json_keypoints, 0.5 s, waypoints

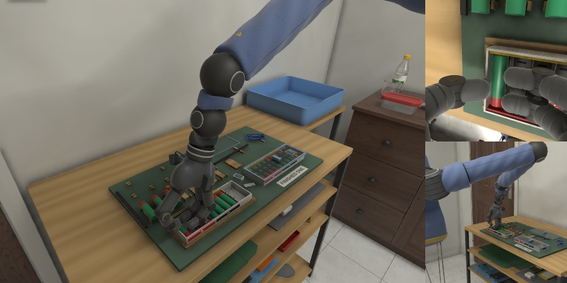R 649 52 38, 1 34 -94, -3 -94 -34, 12, tips 0 -18 158, 15 17 160, -15 17 160. Base. Camera 288 308 520, 61 -61 -50, -70 -71 1
{"arm": {"points": [647.9, 11.6, 150.3, 649.3, 67.6, 43.0, 648.3, 37.3, 32.0], "thumb": [0.0, -17.8, 158.5], "index": [15.2, 16.9, 160.3], "middle": [-15.2, 16.9, 160.3]}, "base": [0.0, 0.0, 0.000]}

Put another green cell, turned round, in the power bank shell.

{"arm": {"points": [649.0, 11.8, 157.1, 650.4, 69.4, 50.3, 649.3, 35.9, 38.2], "thumb": [0.0, -20.2, 158.5], "index": [15.2, 18.3, 160.4], "middle": [-15.2, 18.3, 160.4]}, "base": [0.0, 0.1, 0.000]}
